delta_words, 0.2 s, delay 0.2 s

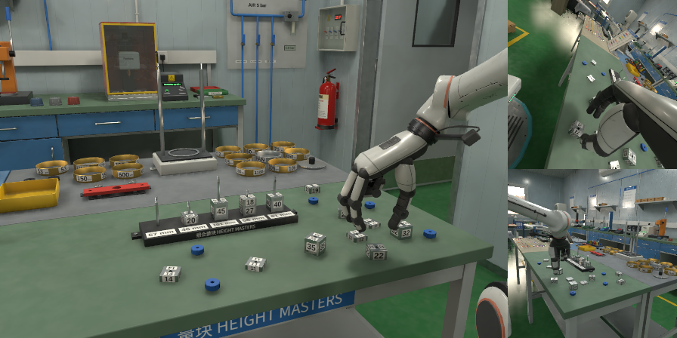R 260 360 820, -2 100 1, -100 -1 -3, 50, tips 21 31 177, 34 102 178, 9 103 178, -14 57 93, -30 55 84. Base. Camera 1219, 0 29 96, 100 -1 0

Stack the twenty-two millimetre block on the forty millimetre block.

R right 4 down 26 near 6 tipnear 1 ccw 1 tipright 1 open 1t500500500i500500500r500501500l500500499
